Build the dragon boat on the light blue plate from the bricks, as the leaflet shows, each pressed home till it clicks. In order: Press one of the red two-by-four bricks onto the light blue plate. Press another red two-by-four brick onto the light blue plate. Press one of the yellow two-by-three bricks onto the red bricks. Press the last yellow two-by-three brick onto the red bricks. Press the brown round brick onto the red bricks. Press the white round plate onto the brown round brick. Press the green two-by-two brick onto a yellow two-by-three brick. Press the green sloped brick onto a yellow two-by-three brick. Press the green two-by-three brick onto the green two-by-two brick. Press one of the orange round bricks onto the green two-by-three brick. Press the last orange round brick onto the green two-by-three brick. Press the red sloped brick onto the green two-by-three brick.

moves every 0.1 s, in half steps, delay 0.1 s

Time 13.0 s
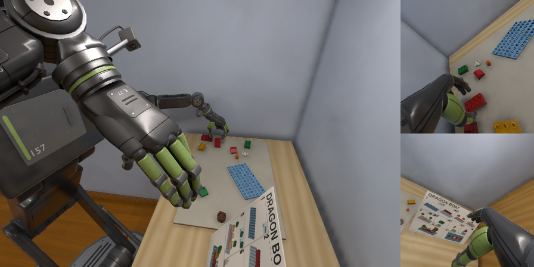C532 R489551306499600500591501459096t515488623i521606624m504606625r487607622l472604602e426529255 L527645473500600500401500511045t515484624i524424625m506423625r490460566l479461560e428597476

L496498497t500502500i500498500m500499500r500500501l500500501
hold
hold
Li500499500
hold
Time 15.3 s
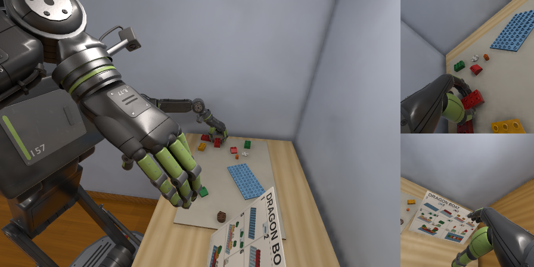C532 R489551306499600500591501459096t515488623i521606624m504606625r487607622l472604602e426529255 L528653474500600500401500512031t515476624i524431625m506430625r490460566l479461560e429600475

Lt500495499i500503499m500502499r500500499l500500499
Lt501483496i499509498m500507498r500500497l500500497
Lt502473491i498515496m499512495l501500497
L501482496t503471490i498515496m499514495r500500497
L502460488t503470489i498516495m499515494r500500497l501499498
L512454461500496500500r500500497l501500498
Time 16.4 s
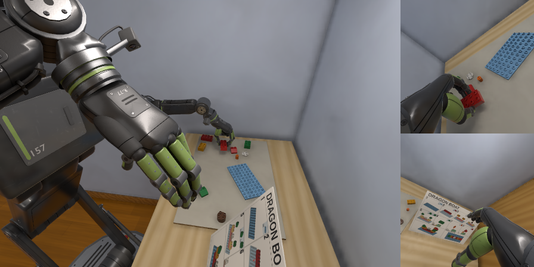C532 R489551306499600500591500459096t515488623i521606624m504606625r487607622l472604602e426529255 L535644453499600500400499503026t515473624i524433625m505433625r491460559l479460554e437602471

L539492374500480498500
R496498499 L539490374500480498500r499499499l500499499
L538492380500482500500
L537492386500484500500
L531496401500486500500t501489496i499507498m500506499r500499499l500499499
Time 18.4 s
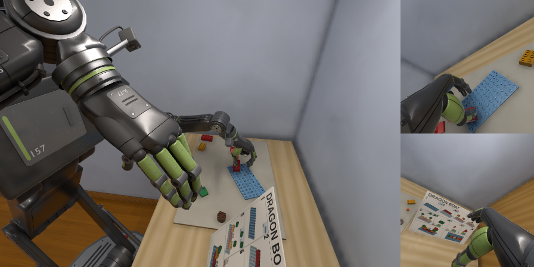C532 R489551306499600500591501459096t515488623i521606624m504606625r487607622l472604602e426529255 L548640415500600500400500498040t515481624i524426626m506426625r490460566l479461560e459610450

L486502538500520500500
L490506527500512500500
L494508515500506500500
hold
L498502502
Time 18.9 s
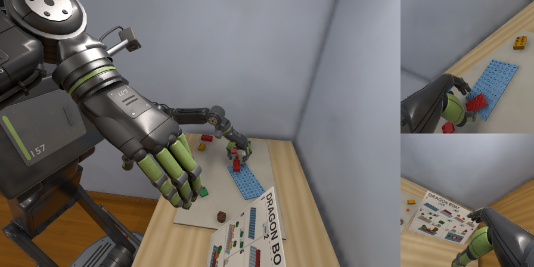C532 R489552306499600500591501459096t515488623i521606624m504606625r487607622l472604602e426529255 L546642424500600500401500516044t515483624i524424626m506423625r490460566l479461560e453606460

hold
hold
hold
L496518499
L498538502500502500500
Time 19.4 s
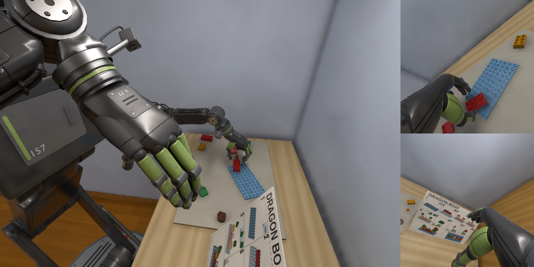C532 R489551306499600500591501459096t515488623i521606624m504606625r487607622l472604602e426529255 L546642425500600501401500516044t515483624i524424626m506423625r490460566l479461560e453606460

L498538502
L498526500
L496512497
L496502499
L498496500
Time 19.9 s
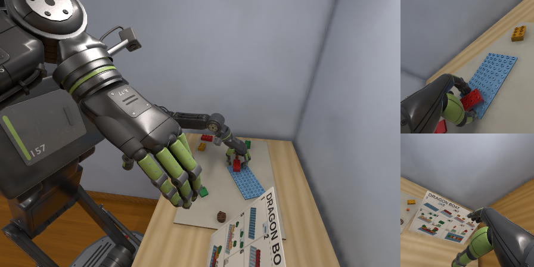C532 R489551306499600500591501459096t515488623i521606624m504606625r487607622l472604602e426529255 L546651425500600500401500517044t515483624i524424626m506423625r490460566l479461560e452608458

hold
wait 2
Lt500494500i500506500m500505500
hold
Lt500495500i500507500m500505500
Lt500495500i500507500m500505500
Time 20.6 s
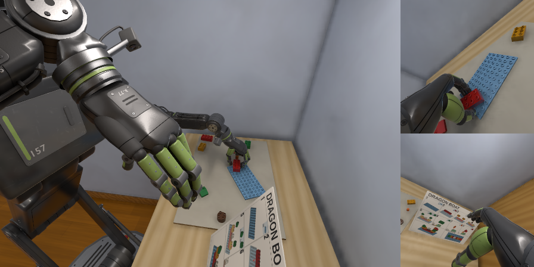C532 R489551306499600500591501459096t515488623i521606624m504606625r487607622l472604602e426529255 L546651425500600500401500517034t515478624i524429626m506428625r490460566l479461560e452608458

Lt500496500i500507500m500505500
Lt500501500i500502500m500505500
Lt500498499i499503499m500501499
Lt501485497i499508498m500505498r500500498l500500499
Lt503473492i498513496m500509496r500500497l500500497
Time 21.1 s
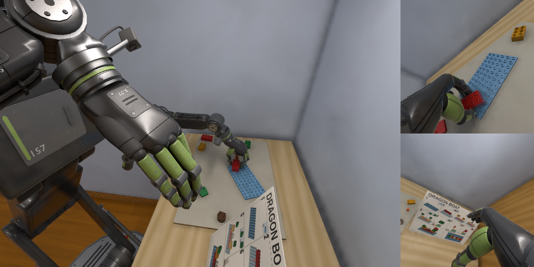C532 R489551306499600500591501459096t515488623i521606624m504606625r487607622l472604602e426529255 L546651425500600500401500517029t515477624i524434626m506432625r490460566l479461560e452608458

Lt504467488i498517494m499514494r500500497l501500497
L499488494500498500500r500500497l501499497
L505474482500496500500i498518494r500500497l501499497
L512470457500484500500i497518494r500500497
L523480425500466500500r500500497l500500498
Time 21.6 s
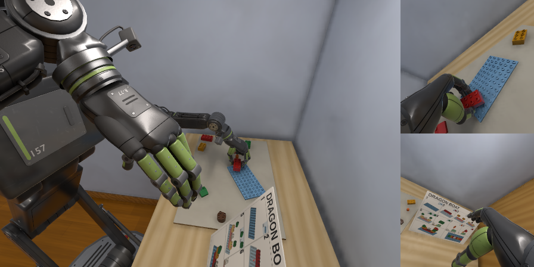C532 R489551306499600500591500459096t515488623i521606624m504606625r487607622l472604602e426529255 L547648423500600500401500514026t515474624i525434626m506433625r490460561l479460555e453608458

L529490409500456500500
L527496415500458500500r500499497l500500498
L520500432502466500500
L513504449502476498500
L509506467500486498500m500514495r500499499l500499499
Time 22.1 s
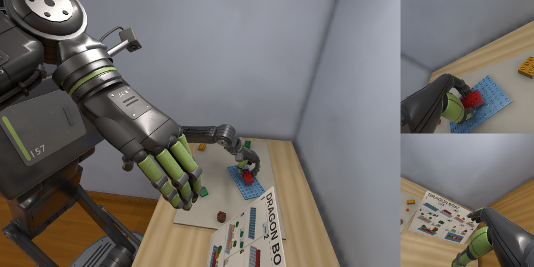C532 R489552306499600500591501459096t515488623i521606624m504606625r487607622l472604602e426529255 L554647402500600500402500479026t515474624i523434626m506433625r490459557l479460552e463614436

L503510482500494500500
L499510494500498500500
L500506498r499499499l500499499
L498502500
hold
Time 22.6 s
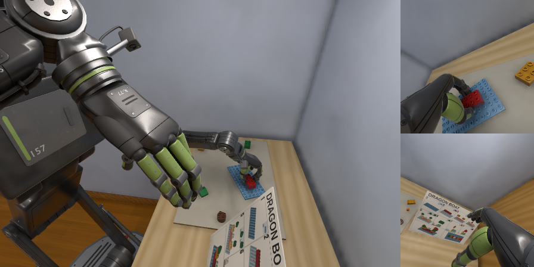C532 R489551306499600500591500459096t515488623i521606624m504606625r487607622l472604602e426529255 L555649399500600500403500474026t515474624i524434626m506433625r490458556l478459551e465615430

hold
hold
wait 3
L500498500500494500500
L502498500500490500500
L500498500500492500500
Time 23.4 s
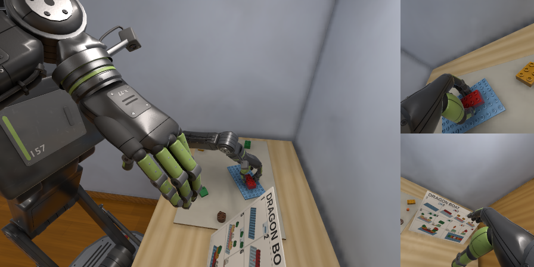C532 R489551306499600500591501459096t515488623i521606624m504606625r487607622l472604602e426529255 L555650399500600500404500472026t515474624i524434626m506433625r490458556l478458551e465615429

hold
L498500500
L498502500
L498506500
L498508500
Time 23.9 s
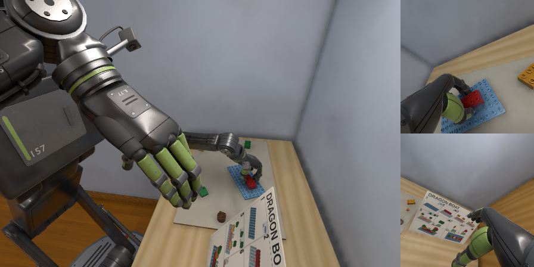C532 R489551306499600500591501459096t515488623i521606624m504606625r487607622l472604602e426529255 L555650399500600500405500469026t515474624i524434626m506433625r490458556l478458551e465615428

L496514501
L493522503
L493528503
L492534503
L492534503
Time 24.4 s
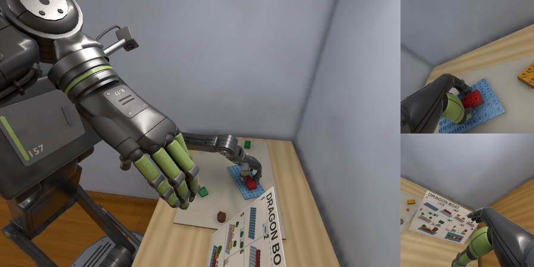C532 R488551306500600500591500459096t515488623i521606624m504606625r487607622l472604602e426529255 L555652399502600500405501470025t515474624i524434626m506433625r490458556l478458551e464616428

hold
hold
L496514501t502484496i499509498m500507498
L498500500t500499500i500501500m500501500
L498496500t500502500i500498500m500498500
L496490501t500503500i500496500m500496500
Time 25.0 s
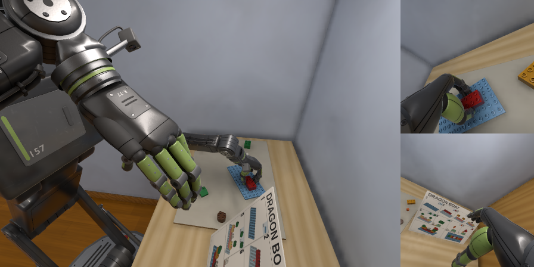C532 R489552306499600500591501459096t515488623i521606624m504606625r487607622l472604602e426529255 L556652399500600500405500469028t514477624i524434626m506433625r490458556l478458551e465616428

R494496501 L493472505t500508500i500489500m500490500r500501502l500501501
L489454517500498500500t501507500r500502506l501503503
L472456551500488500500t501504500i500495499m500496500r500501505l501502505
L457470585500478500500
L448486606500472500500t500499500r500500502l500500502e457504562
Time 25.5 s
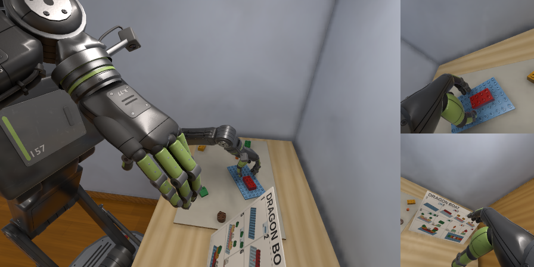C532 R489551306499600500591501459096t515488623i521606624m504606625r487607622l472604602e426528255 L551644407500600500407500464045t515484624i524424625m506423625r490459561l479461555e464615432

L445494611500466500500r500500502l500499503
L443498615500462502500r500500502
L443498615500460502500r500500502l500500502
L443498615502458500500r500500502l500500501
L443498615502456500500r500500502
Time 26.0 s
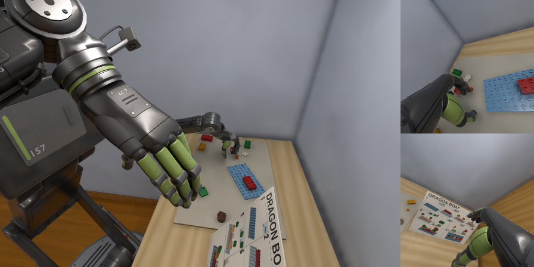C532 R489551306499600500591501459096t515488623i521606624m504606625r487607622l472604602e426529255 L537643437500600499424500435044t515483624i524424625m506424625r490459564l478460558e450617446

L443498615502456502500l501500501
L443498613500458502500
L446496607500464500500
L449498600502468500500e466492525
L457498585502474500500l500501500e474490523
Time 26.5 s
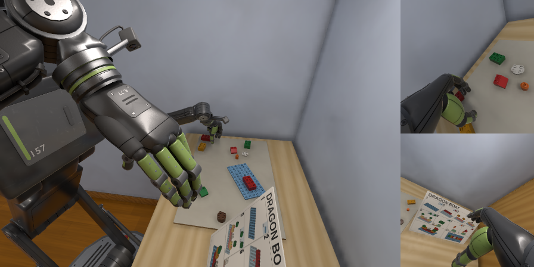C532 R489551306499600500591501459096t515488623i521606624m504606625r487607622l472604602e426529255 L522643468500600499453500412044t515483624i524424625m506424625r490459566l479460559e438617454

L463498573502478500500
L469500558502484500500
L476502543502490500500
L484504526500494500500
L490506515
